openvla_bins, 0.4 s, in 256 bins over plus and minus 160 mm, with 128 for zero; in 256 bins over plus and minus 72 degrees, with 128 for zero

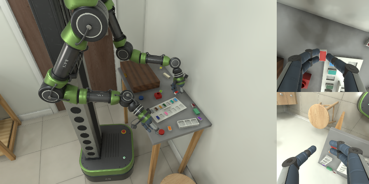R 83 210 927, 46 73 51, -57 -19 80, 34, tips 0 -26 145, 12 25 146, -12 25 146. L 283 -2 1257, 1 67 74, 53 62 -58, 15, tips 0 16 145, 12 -16 146, -12 -15 147. Base. Camera 1700, 2 -73 -68

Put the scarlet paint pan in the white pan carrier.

128 128 128 128 128 128 69 128 128 128 128 128 128 128 128 128 120 147 100 125 162 161 0 128 128 128 128 128 128 128 128 128 128 128 128
